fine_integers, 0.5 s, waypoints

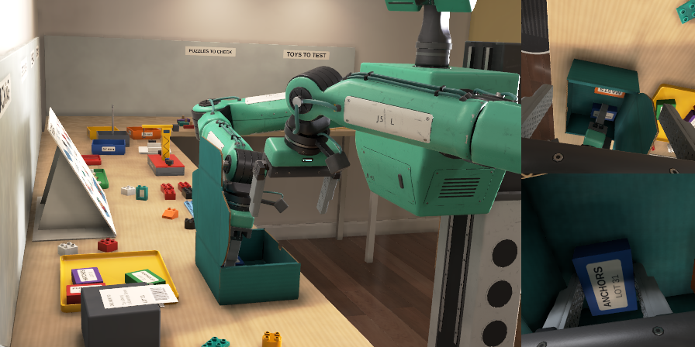R 489 -13 21, 17 1 -99, -1 100 0, 49. L 455 272 219, 3 -36 -93, 100 5 1, 110. Base. Camera 803 1258 495, -28 -94 -21, -96 28 4
48852,-1291,2064,-216,29699,62,4877,45458,27169,21856,19603,20595,-3599,11000,0,0,0

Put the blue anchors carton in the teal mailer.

48936,-1309,1783,-209,29717,69,6377,45563,27178,21820,19607,20598,-3605,11000,7,-1,-2
